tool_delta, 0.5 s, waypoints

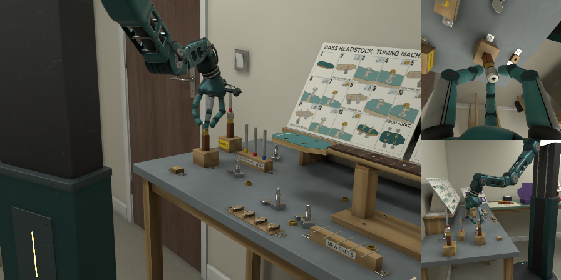R -14 377 1606, -18 98 -12, -83 -21 -52, 32, tips 0 -25 152, 21 12 152, -21 12 152. Base. Camera 1362, 0 26 96, 100 0 0

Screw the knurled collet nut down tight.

R500499500501509454488t500510500i498498500m504498500 B500500500
